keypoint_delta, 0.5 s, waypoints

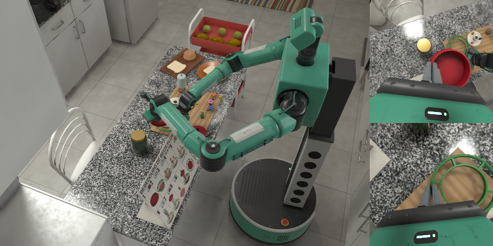R -83 1601 1368, -38 89 -24, -54 -1 84, 6. L -184 1334 1197, -27 90 35, 78 0 62, 3. Base. Camera 1647, -1 75 66, 100 1 0

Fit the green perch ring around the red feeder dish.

R498453586500501500505501488 L510536530496500497503500502 B500500500
